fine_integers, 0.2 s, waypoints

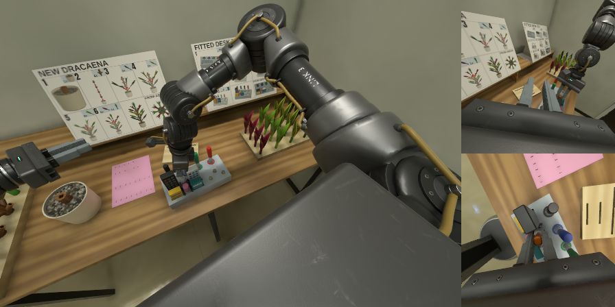R 484 -49 147, 8 24 -97, 95 -31 0, 17. L 566 143 327, 34 -92 -21, -94 -35 0, 19. Base. Head -32 52. Camera 114 -39 659, 52 -33 -79, -53 -85 0
48405,-4879,14707,-24013,-17500,-3086,1679,56635,14345,32657,16501,-11458,13314,1870,0,0,0,-5576,9065

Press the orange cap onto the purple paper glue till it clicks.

48336,-4815,13391,-24018,-17493,-3084,0,56637,14337,32651,16502,-11460,13313,1870,-16,0,3,-5574,9065
